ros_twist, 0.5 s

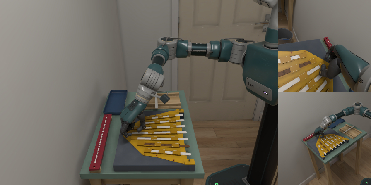R 652 -18 917, 0 0 -100, 97 22 0, 13, tips 17 27 106, 17 66 107, 6 43 74, -10 40 66, -22 39 59. Base. Camera 813 617 1472, -25 -83 -49, -94 33 -7

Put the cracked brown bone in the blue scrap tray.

twist: {linear: {x: -0.110, y: 0.077, z: 0.000}, angular: {x: -0.01, y: -0.02, z: 0.70}}
gripper: {position: 0.012}
thumb: {thumb_x: 0.000, thumb_y: 0.001, thumb_z: -0.001}
index: {index_x: -0.001, index_y: 0.000, index_z: 0.000}
middle: {middle_x: -0.001, middle_y: 0.000, middle_z: 0.001}
ring: {ring_x: 0.002, ring_y: 0.000, ring_z: 0.000}
little: {little_x: 0.000, little_y: 0.000, little_z: 0.000}
cmd_vel: {linear: {x: 0.000, y: 0.000}, angular: {z: 0.000}}
